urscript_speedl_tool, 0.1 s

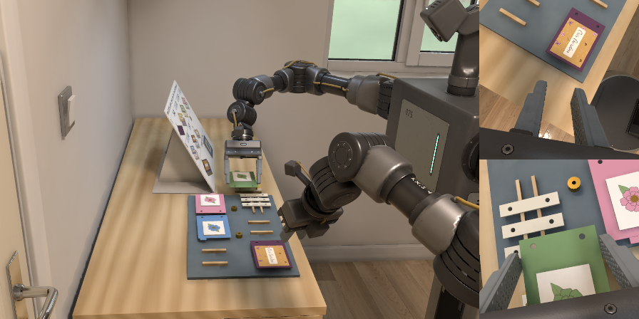R 35 604 1347, 5 83 -56, -100 0 -9, 84. L 130 507 867, -23 82 52, 91 -1 40, 28. Base. Camera 1483, 1 37 93, 100 -4 0

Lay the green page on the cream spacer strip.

speedl(in_tool([-0.113, -0.033, -0.062, 0.00, 0.00, 0.00]), a=5) # right
rq_move(72) # right
speedl(in_tool([0.000, 0.000, 0.000, 0.00, 0.00, 0.00]), a=5) # left
rq_move(191) # left
set_base([0.000, 0.000, 0.00])
